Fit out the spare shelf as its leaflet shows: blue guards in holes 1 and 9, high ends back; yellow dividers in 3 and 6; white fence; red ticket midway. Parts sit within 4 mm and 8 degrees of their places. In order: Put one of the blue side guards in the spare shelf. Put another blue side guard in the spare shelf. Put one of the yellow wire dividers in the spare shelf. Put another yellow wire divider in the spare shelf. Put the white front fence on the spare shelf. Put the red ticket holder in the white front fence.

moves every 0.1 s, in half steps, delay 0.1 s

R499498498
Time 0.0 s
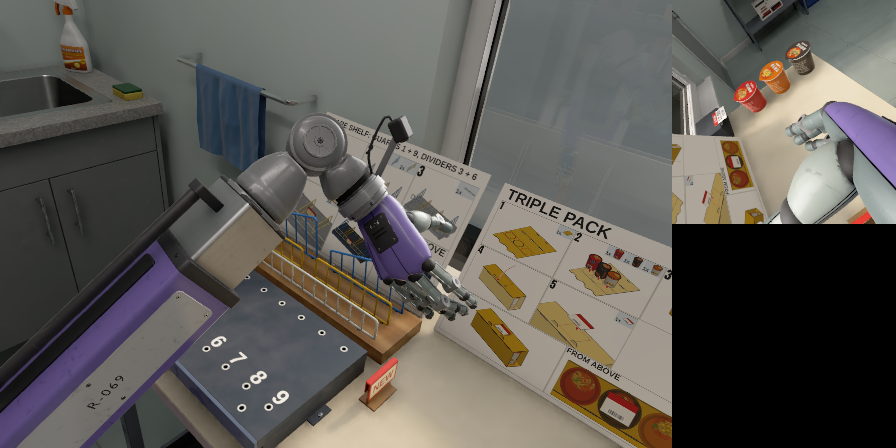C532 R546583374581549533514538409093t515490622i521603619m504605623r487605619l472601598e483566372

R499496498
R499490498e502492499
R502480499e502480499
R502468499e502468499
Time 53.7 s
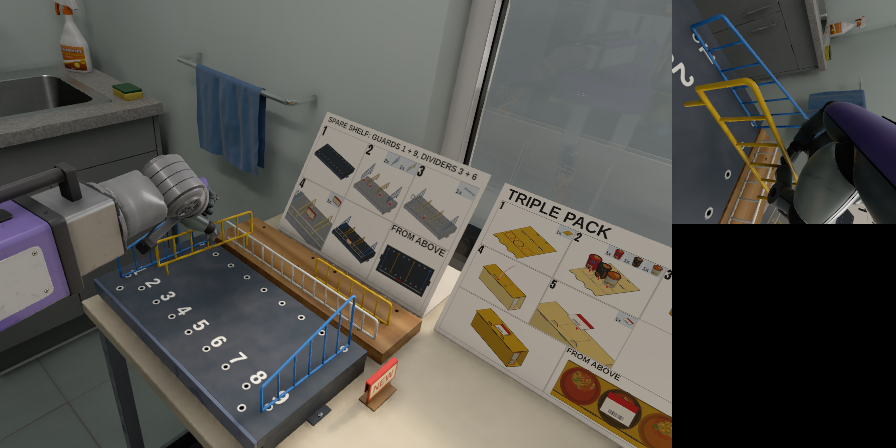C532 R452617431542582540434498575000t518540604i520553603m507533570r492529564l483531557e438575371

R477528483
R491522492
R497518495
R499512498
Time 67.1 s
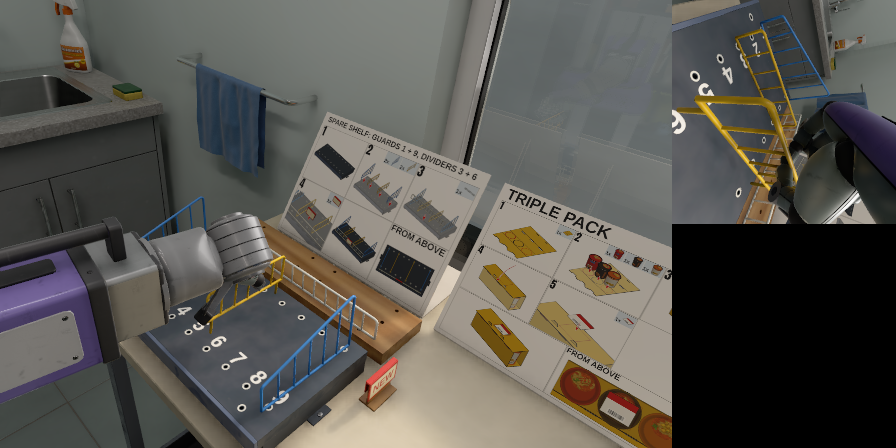C532 R476621403539582542429498570000t518541604i520553602m507533570r492529565l483531557e459577349

R497518495t500503498i500498500m500500501
R498512497t500502498i500499500m500500503r500501500l501500503
Rm500500505r500501502l501500504
Rm500500505r499501503l501500505
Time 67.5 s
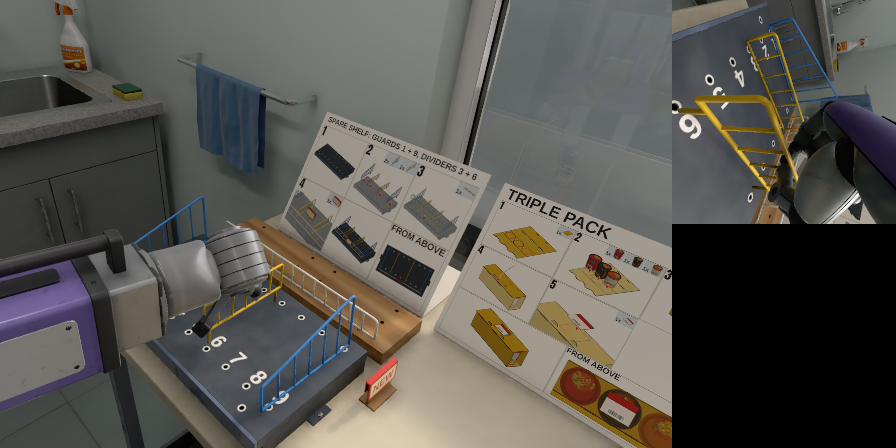C532 R476624403539582542429498570000t518541603i520553603m507533573r492529566l483531559e459580349

R501498497t500502499m500501504r499500502
hold
hold
hold
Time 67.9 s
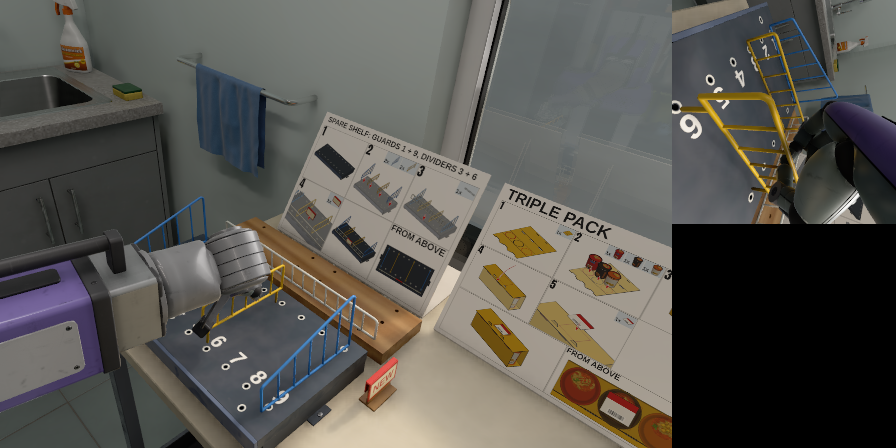C532 R476624403539582542429498570000t518541603i520553603m507534577r492530569l483531561e459580349

R499498498502500499500m500500501r500501500l500501502
R499498498503502498500
R499496498502506496500
R499496498504508495500
R498496497506510494500
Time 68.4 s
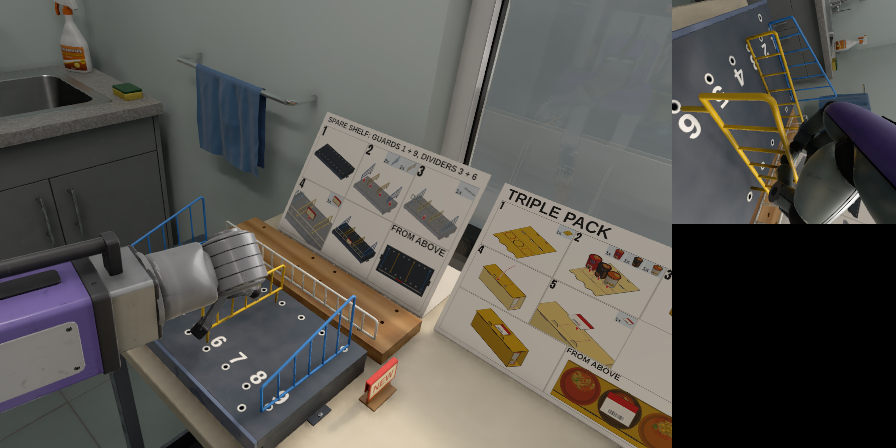C532 R476623403541581542431498572000t518541603i520553603m507534578r492530571l482531563e457580348

R498498497509510495500
R502500499507510496500
R503502501507510496500
hold
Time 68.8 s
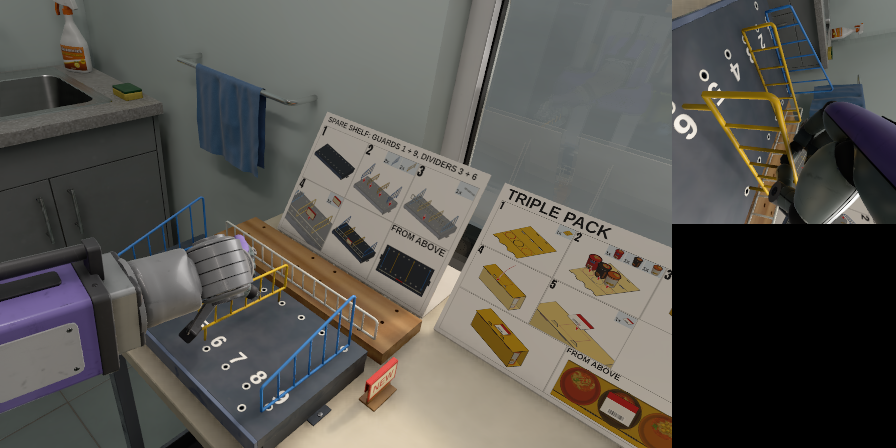C532 R476623403547577543436496577000t518541603i520553603m507534578r492531571l482531563e453582346

hold
hold
R502500499
R502502499500502500500
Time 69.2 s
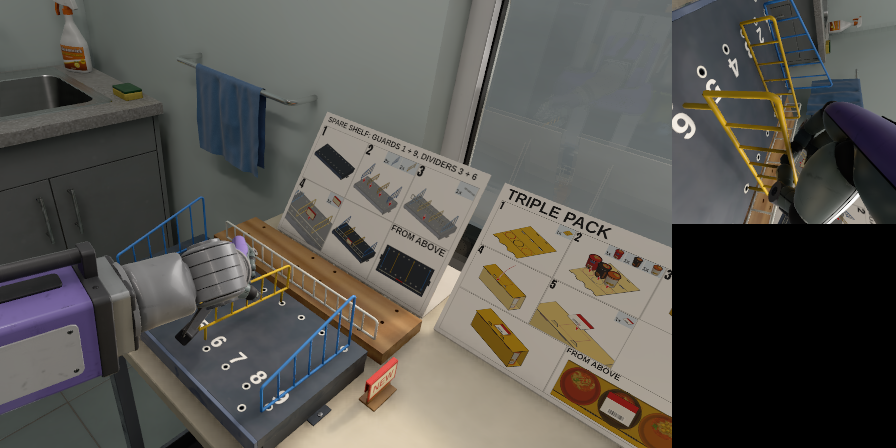C532 R476624403548576543437496578000t518541603i520553603m507534578r492531571l482531563e453582346

R502506499
R501508497
R501512497
R501516497
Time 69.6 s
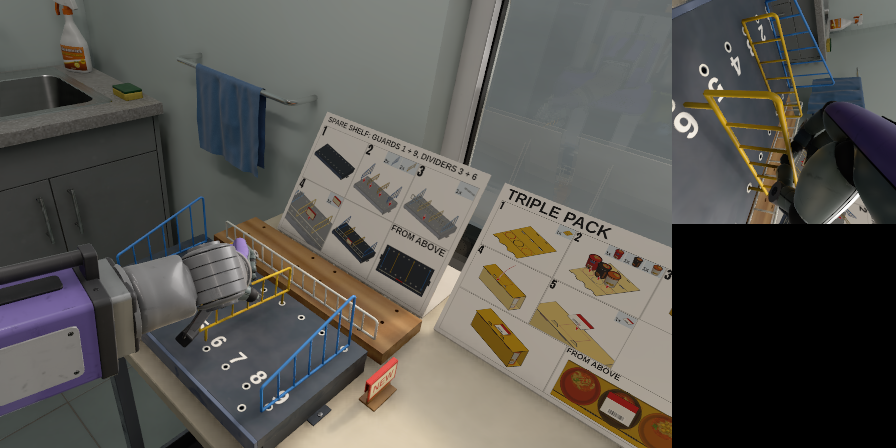C532 R477625404549576542438496578000t518541603i520553603m507534578r492531571l482531563e453584346

hold
hold
R499498498
hold
hold
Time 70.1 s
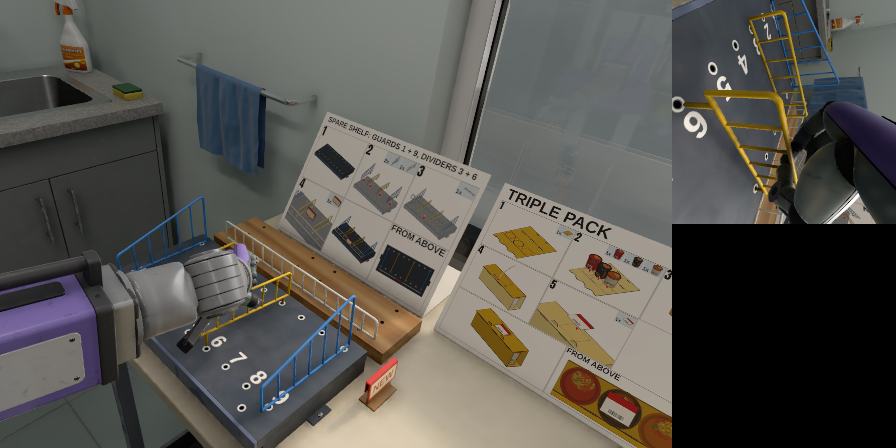C532 R477627404549576542438496578000t518541603i520553603m507534578r492531571l482531563e453585346

R501500497
R501502497
R502508499
R500510500
R500510500
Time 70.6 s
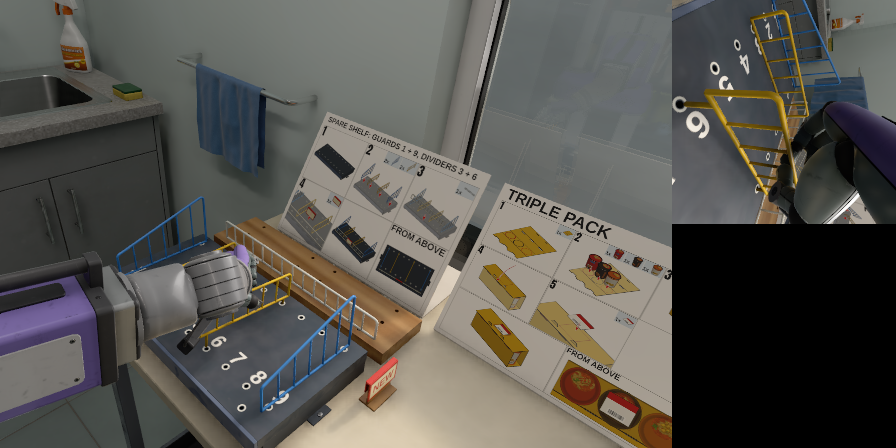C532 R477629404549576542438496578000t518541603i520553602m507534578r492531571l482531563e453586346

R500508500
R502506499i501497499r500499498
Ri501497498m500500498r500499497l501500499
Rt501503499m500499497r500499496l501500498
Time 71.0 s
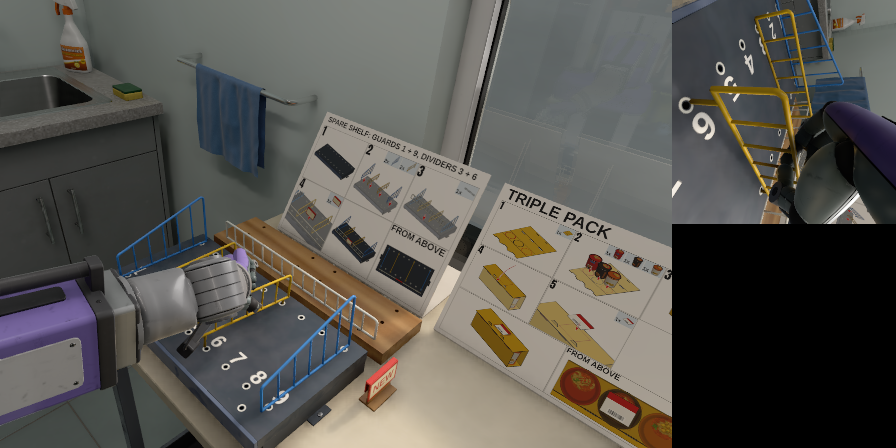C532 R477630404549576542438496578000t517541603i520553602m507534578r492530570l482531563e453587346

Ri500496498m500499496r500499496l501500498
Rt501504499m500499496r500499496l501500498
R502498499m500500496r500500496l501500498
R502490499r500500496l501500498
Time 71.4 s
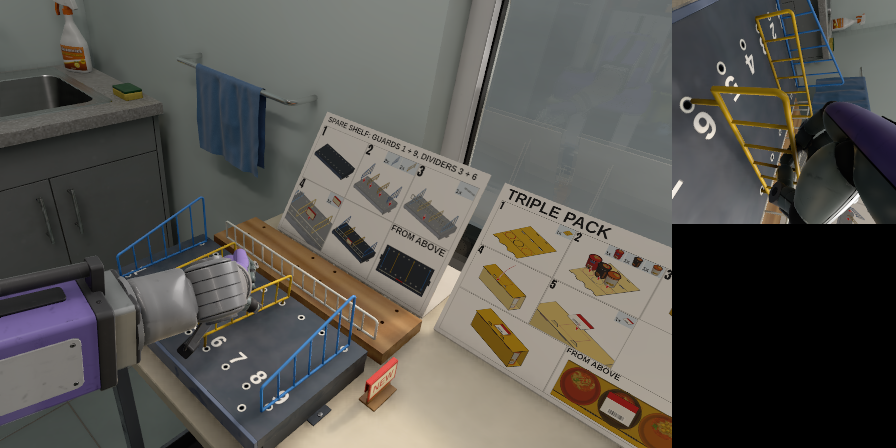C532 R477630403549576542438496578000t518541604i520552602m507533572r492529566l483531558e453587346

R502488499500498500500
R502492499500496500500
R503496498500496500500
R502496496500496500500
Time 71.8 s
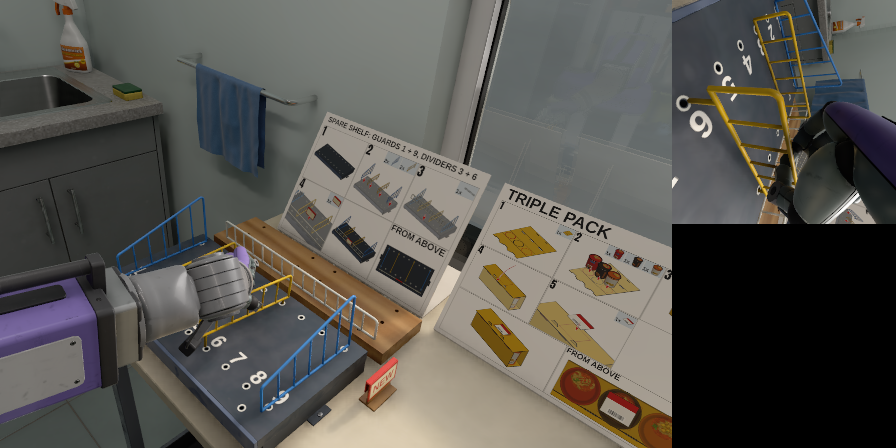C532 R477629403548577543436496577000t519541604i520552602m507533571r492529564l483531557e454586346

R503496498500496500500
hold
R502498499
R502502499
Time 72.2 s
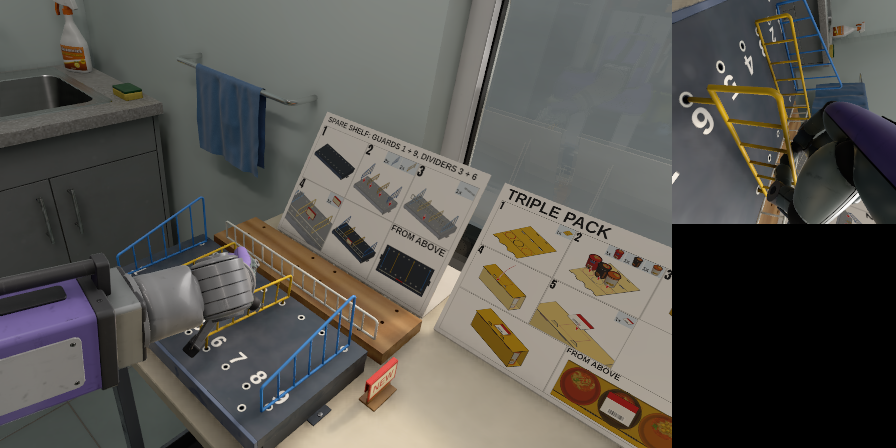C532 R477629403547577544435496576000t519541605i520552602m507533571r492529564l483531557e455586346

R502506499
R500508500
R500508500
R502506499
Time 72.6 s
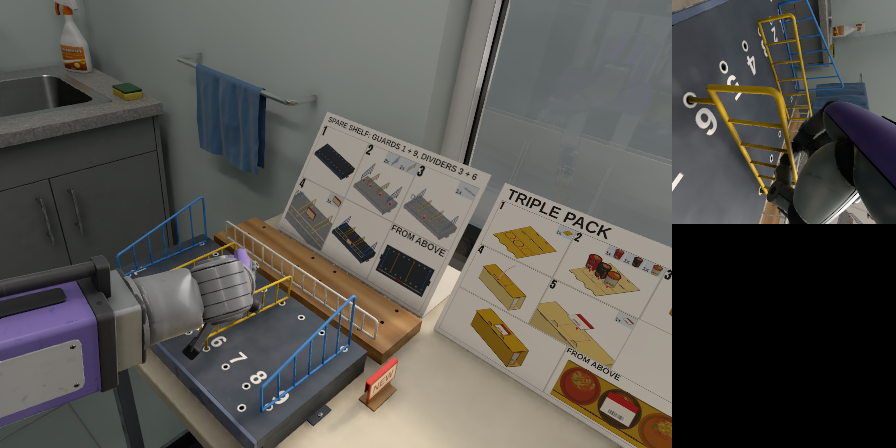C532 R477630403547576544435496576000t519540604i520552602m507533571r492529564l483531557e454587346

hold
hold
hold
R499504498
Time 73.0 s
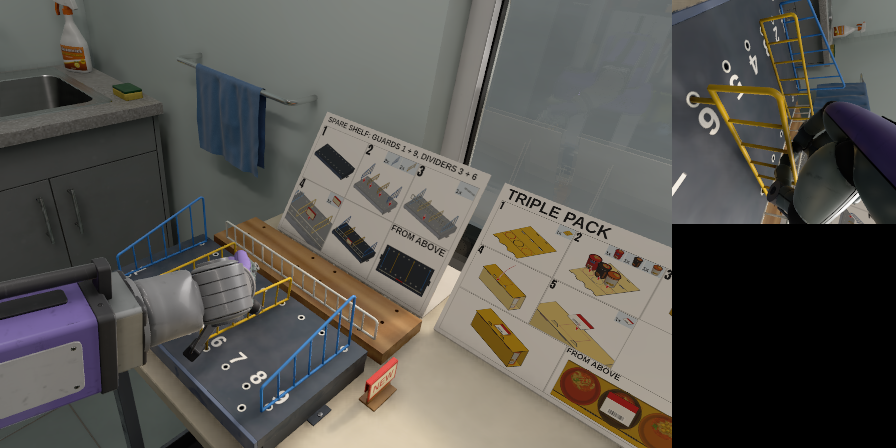C532 R477630403547576544435496576000t519541604i520552602m507533571r492529564l483531557e455587346

R495508496t499505497m500500499
R495512496
R495512496
R496508498
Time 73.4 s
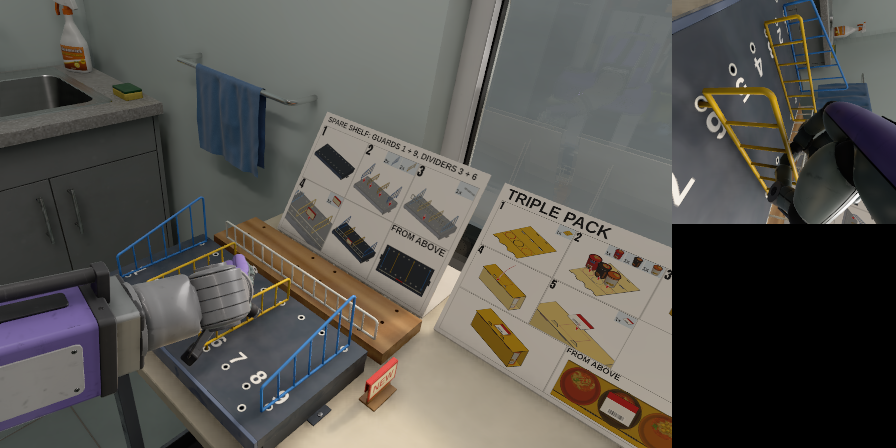C532 R476633403547577544435496576000t518541604i520552602m507533570r492529564l483531557e454589345

R499504498
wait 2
Rt500502498i500499499
Rt501500500i500499500r500500501l500501500
Rt500499500i500501500r500500501l500500501
Rr500500499l500499500
Rt500498501i500502501r500500499l500499500
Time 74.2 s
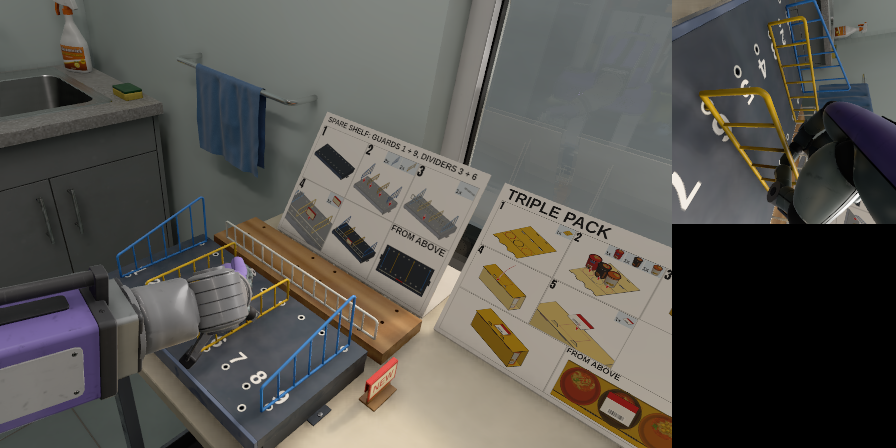C532 R476633403547577544435496576000t518539604i520553602m507533570r493529565l483531557e453589345

Rt500498501
R499500498t499494501i499506502m500500501r500500501l501500501
R499500498t499493499i498510502m500502505r499501507l500500506
Ri498507501m500500508r499501506l500500505
Rt500499499i499503500m500502512l500501509
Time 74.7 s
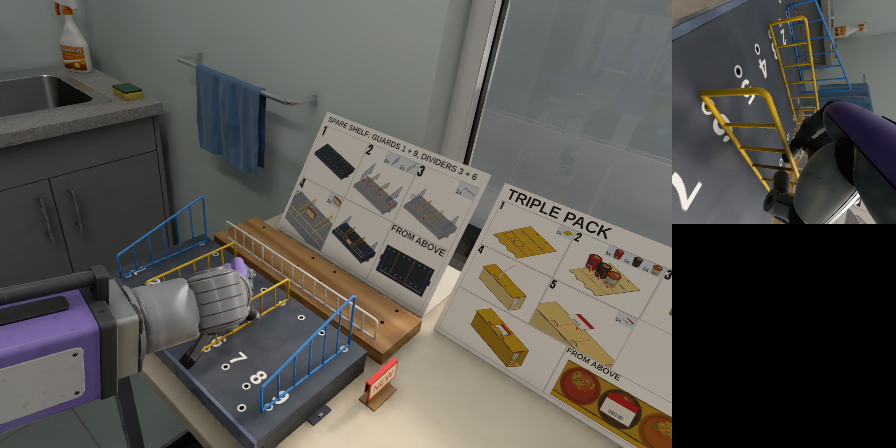C532 R476633403547577544435496576001t517532604i518562605m507534577r492530570l482530562e453589345

R501494497t500499500i500502500r500501503l500501505
R501486497m499503505r500501503l500501505
R500472500m499501503r500501503l500502504
R501458502m500501503r499501503l500501502
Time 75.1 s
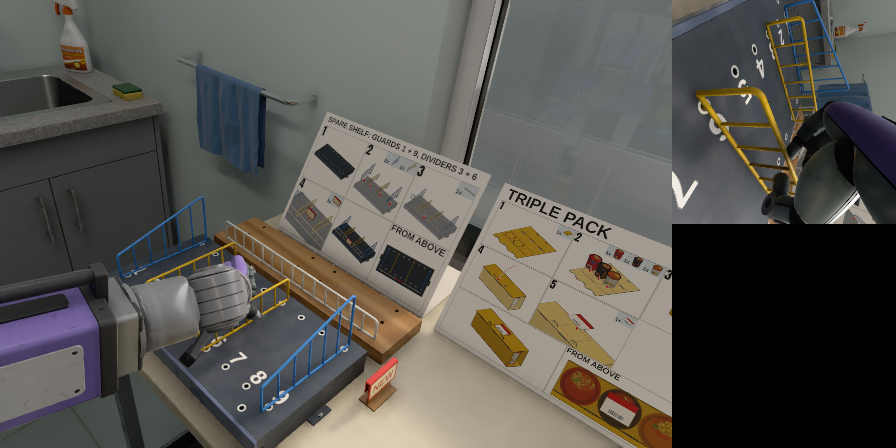C532 R476631403547577544435496576003t518532604i518564605m506536584r492531574l482531567e453587345

R504454507500508500500r499501503l500501502
R508462518500520500500l500500502
R511474528499532503500t500501500i500499500l501500503
R513482532499538503500t500503499i500497499m500499499r500499499l501500500
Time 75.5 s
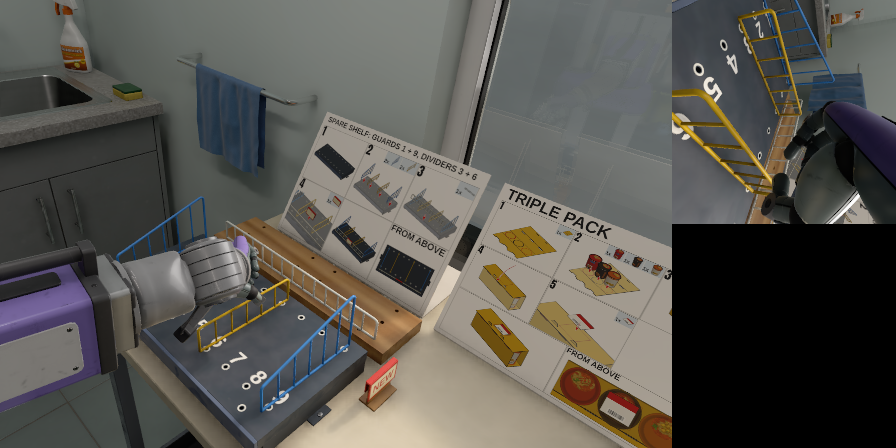C532 R478623406551577537445496583003t518532604i518564605m507536586r491532578l481532570e451581349

R512490530501538502500t500501500i500499500m500500501r500499500l501500501
R514496529501540502500t500501499i500499499m500500501
R514500529501540502500t500503499i500497499m500499498r500499497l501500499
R512500530499540503500t500499500i500499500m499501500r501500500l500501501
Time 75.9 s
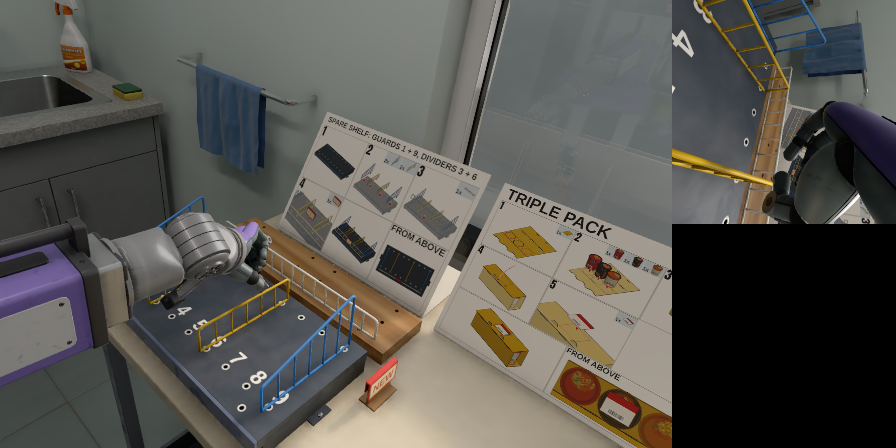C532 R481623413558579520473496596000t518535603i519561604m507535585r491531577l482532569e446580357

R512502530498540501500t500499501i500500501
R512502530498540501500t500499501m500501502r500500501
R514504529500540500500
R514504529501540502500
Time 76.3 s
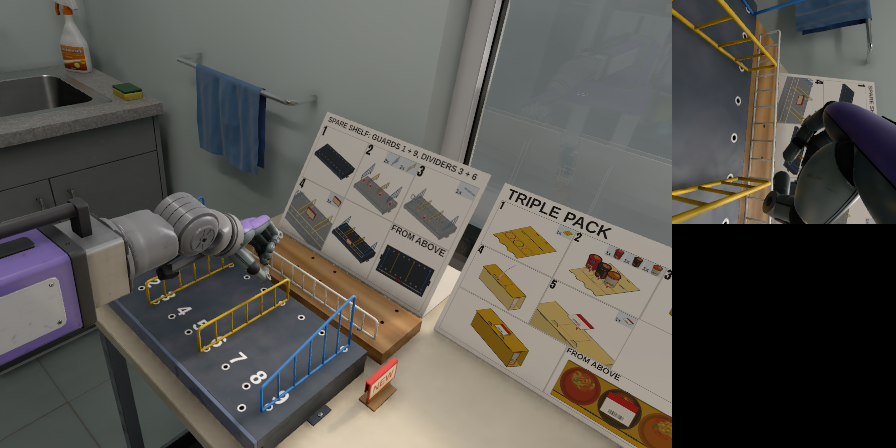C532 R483623417560580505496497600000t518534604i519562605m506536587r492531578l481533571e442580367

R514506529501538502500
R515506531499538503500
R516508528498540501500
R514506529498540501500
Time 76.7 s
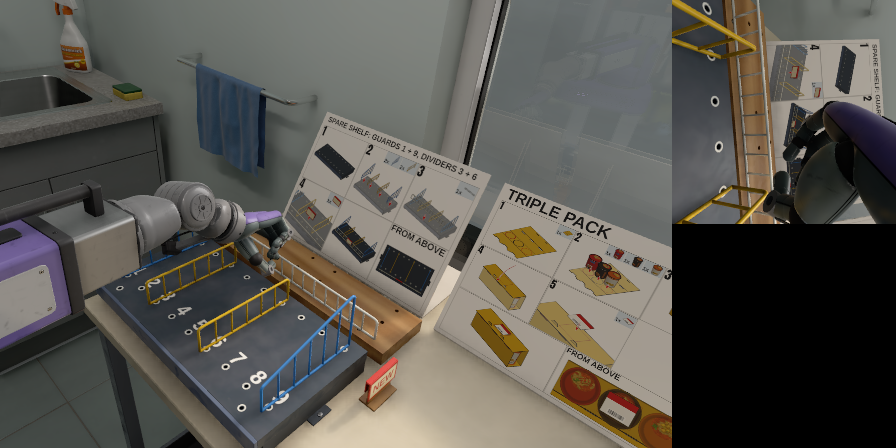C532 R487625424557581486527497596000t518534604i518562605m507536587r491531578l481533571e440581380

R516508528499540503500
R516508528499540503500
R516508528498538501500
R515508526498538501500
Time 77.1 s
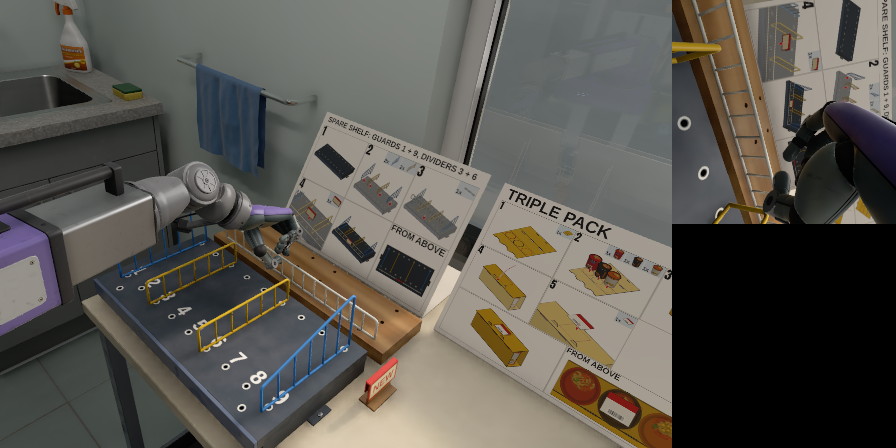C532 R490627429550582471552499585000t518534604i518562605m507536587r491531578l481533571e440582394

R516512528498536501500
R517516530499532503500
R515520526498522501500
R510522517500510500500
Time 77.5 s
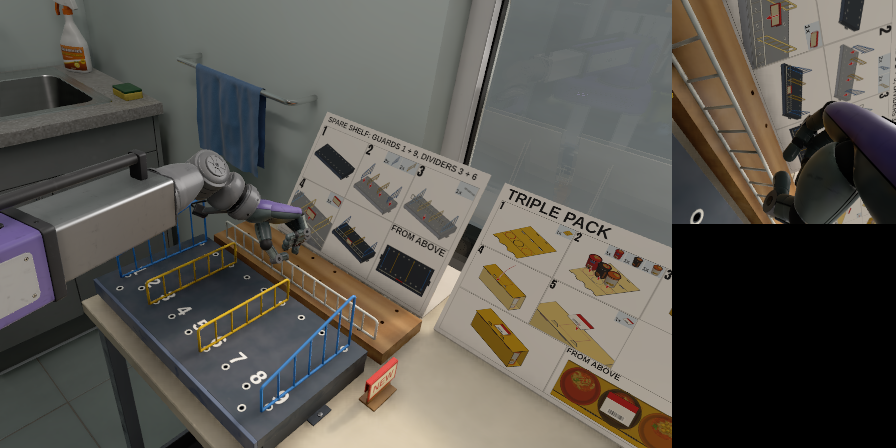C532 R492630434543582462567500574000t518534604i518562605m507536587r491531578l481533571e443585408

R505522509
R502516503
R500510500
R499504498
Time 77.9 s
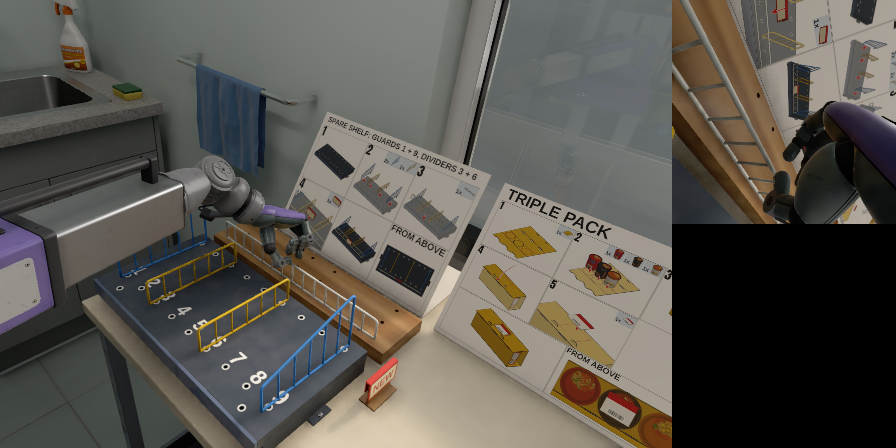C532 R493634436542582461568500574000t518534604i518562605m507536587r491531578l481533571e444588410

hold
hold
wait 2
R503498501 B498499500
R506498506 B496498500
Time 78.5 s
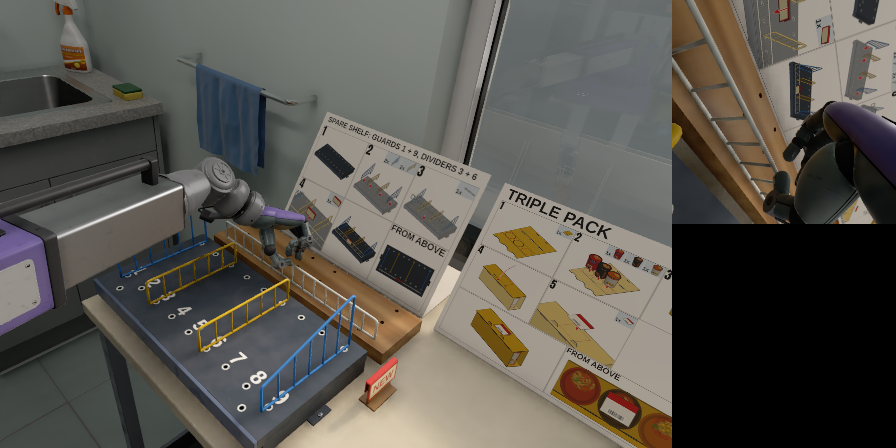C532 R493635436542582461568500574000t518534604i518562605m507536587r491531578l481533571e444589410

R507496508 B494497500
R509496511 B492497500
R511498515 B491496500
R511498519 B489495500
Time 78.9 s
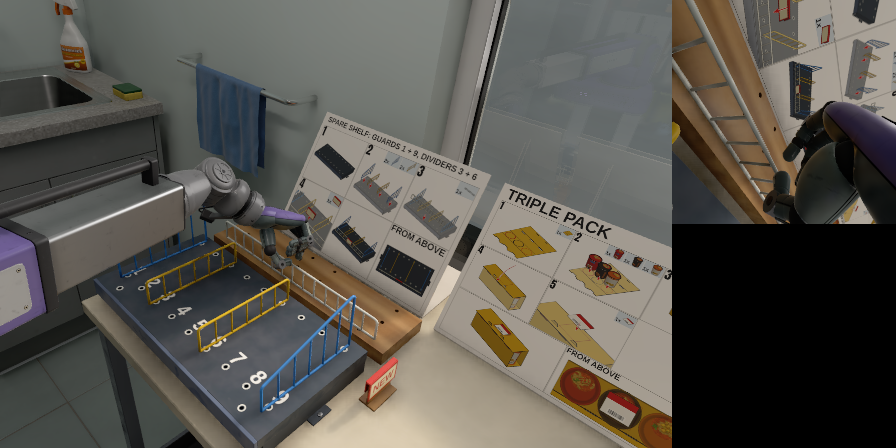C532 R493635436542582461568500574000t518534604i518562605m507536587r491531578l481533571e444589410

R515498522 B488494500
R516496523 B487494499
R517496525 B486494499
R518498527 B485493500
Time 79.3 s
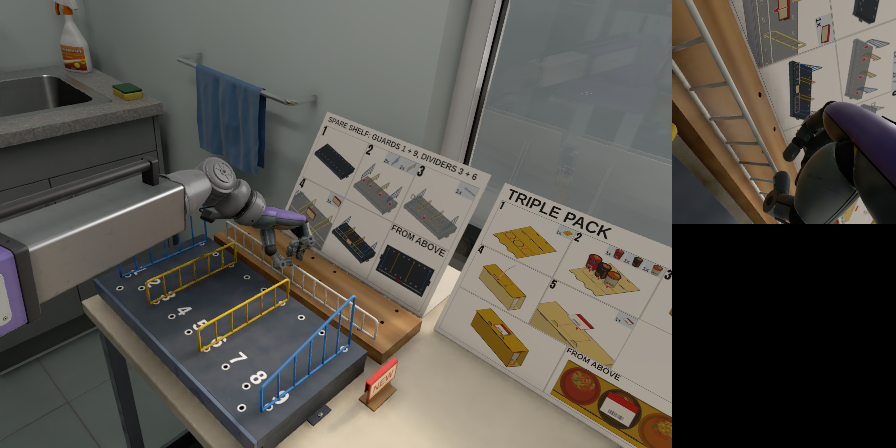C532 R493635436542582461568500573000t518534604i518562605m507536587r491531578l481533571e444589410

R517498525 B485493500
R517498525 B485493500
R518496527 B485493500
R517496525 B486493500
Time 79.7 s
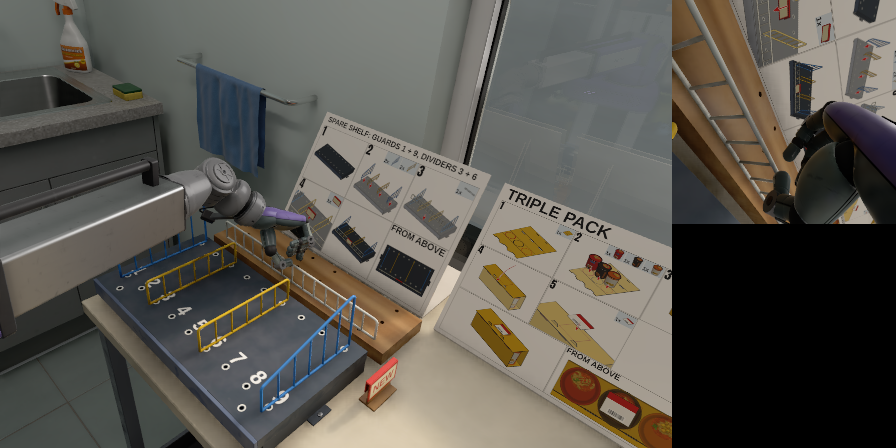C532 R493634436542582461568500574000t518534604i518562605m507536587r491531578l481533571e444589410

R516496523 B487494499
R515498522 B487495499
R514498520 B488495500
R511496515 B490495500
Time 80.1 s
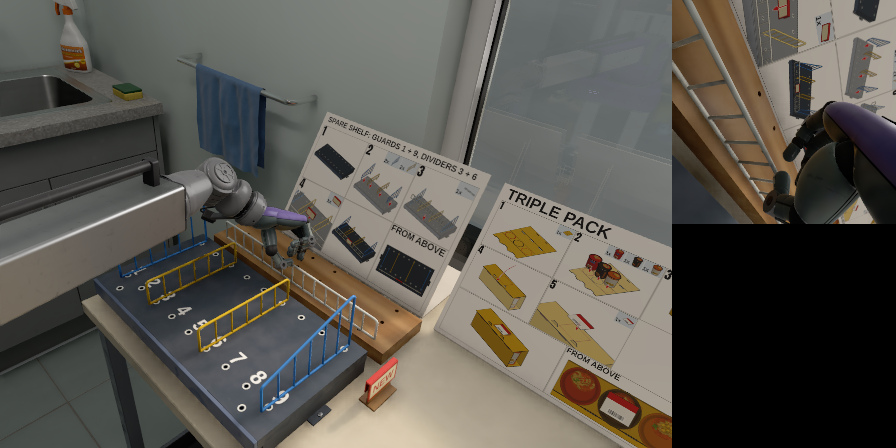C532 R493634436542582461568500573000t518534604i518562605m507536587r491531578l481533571e444589410

R510498513 B492496500
R508498509 B494497500
R504498507 B496498500
B497499500
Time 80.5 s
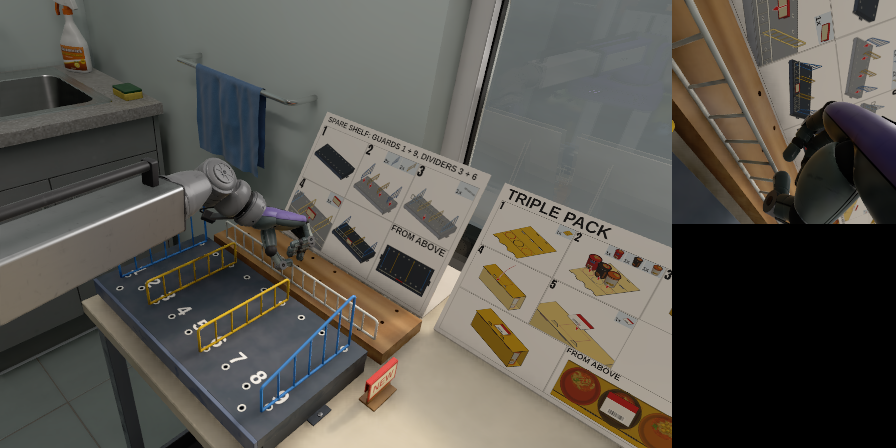C532 R494635435542582461568500573000t518534604i518562605m507536587r491531578l481533571e444589410

R502498499
hold
hold
hold
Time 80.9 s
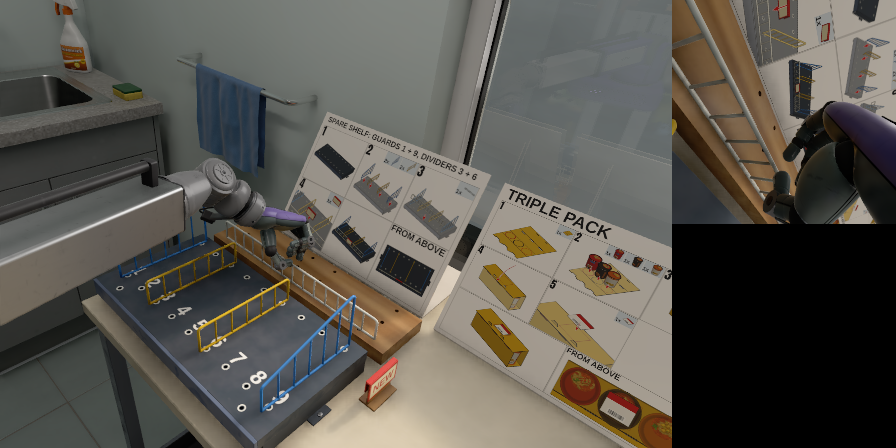C532 R493635436542582461568500573000t518534604i518562605m507536587r491531578l481533571e444589410

R499496498
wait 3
R499502498
R497508499
R497514499
R496518498t500502500i500498499
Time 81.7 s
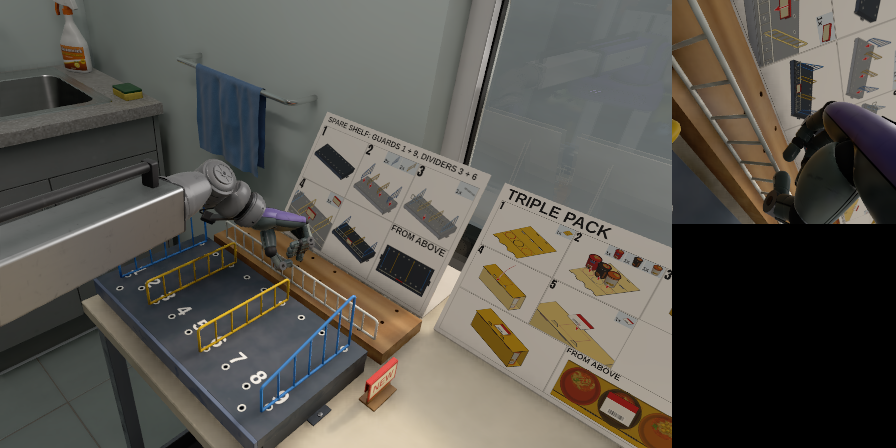C532 R493636436542582461568500573000t518534604i518562605m507536587r491531578l481533571e444590410

R496516498t500505500i501496499
R499508498t500502499i500497499m500500499r500500499l501500499
R499502498t500499500i500499500m499500500l501500500
Rt500502500i500499500
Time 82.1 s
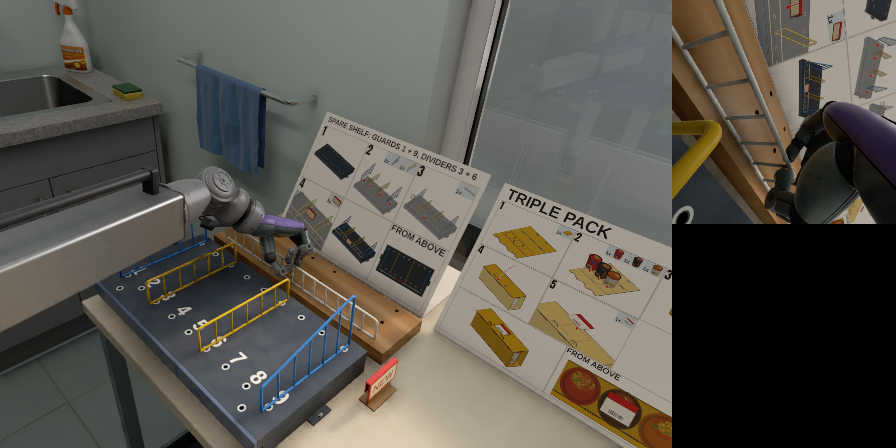C532 R493639436542582461568500574000t518537604i519559604m507536587r491531578l482532570e443593410

Rt500501499i500498499m500500499r500500499
Rt500500501i500499500m501500500r500501500
Rt500502500i501496499r499500500
Rt500504500i501496499m500500501r499500500
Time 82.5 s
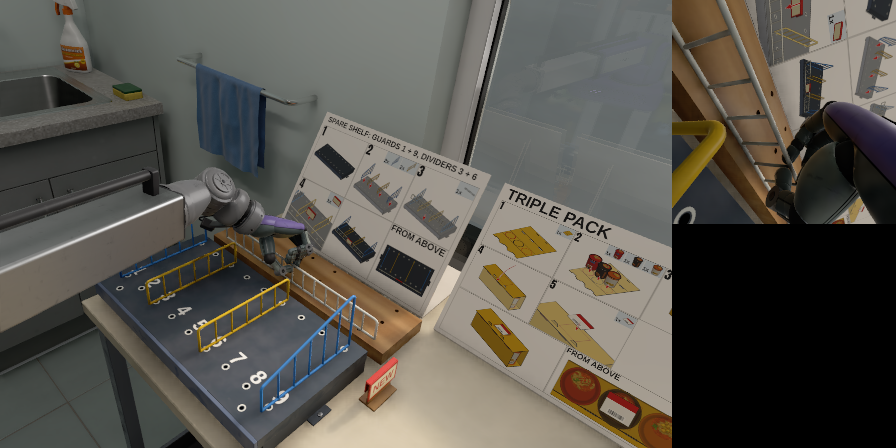C532 R493639436542582461568500574000t517538604i520556603m507536587r491532578l482532570e443593410

Ri501496499
Rt500499500i500499500
Rt500501498i500498498m500499498r501499498l501500499
Rt501504497i501496497m500498496r501499496l502499496
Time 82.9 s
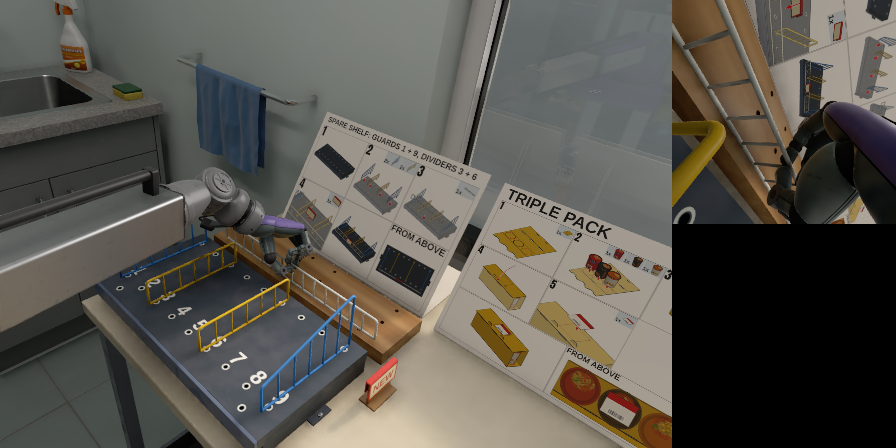C532 R493639436542582461568500573000t517538604i520554603m506536587r491531578l482532570e443593410

Rm500498496
Rt501505498m500498496r500499496l502499496
Ri500496498m500498496r500499496l501499496
Rm500498496r500499496l501499496
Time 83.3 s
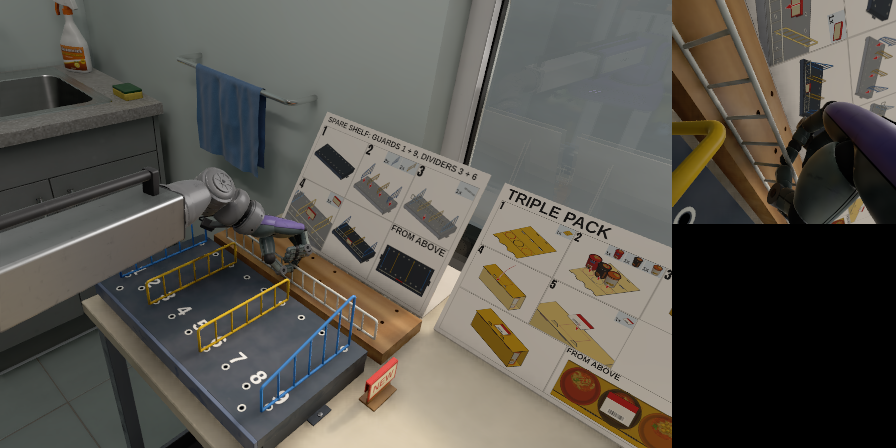C532 R493639436542582461568500573000t518540604i520554602m506533581r492530573l483531564e443593410

Rm500499496r500499496l501499496
R501496497m500499496r500499496l501500496
R501490497m500499496r500499496
R501484497m500499496r500499496l500500498
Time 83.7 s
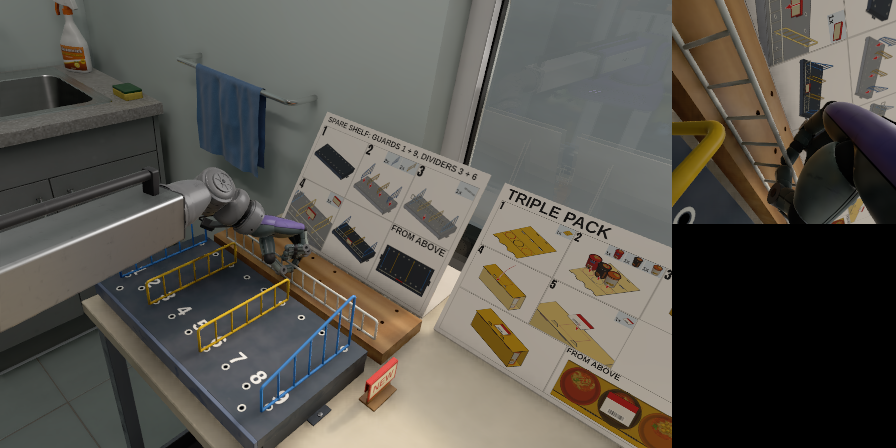C532 R493639436542582461568500573000t518539604i520553602m507532576r492529569l484530560e443592410

R499474498m500499496r500499496l500500498
R499464498
R499450498m500500497r500500497l500501499
R501438497
